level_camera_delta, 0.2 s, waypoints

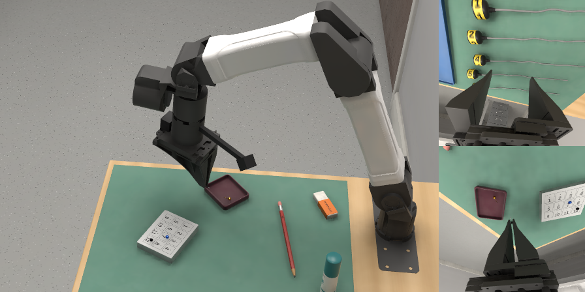R -15 941 951, -8 100 3, -53 -2 -85, 5. L -54 885 327, -2 100 4, 2 4 -100, 75. Camera 1797, 1 67 74, 100 -1 0

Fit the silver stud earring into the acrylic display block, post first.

R466498479505500512499 L500500500
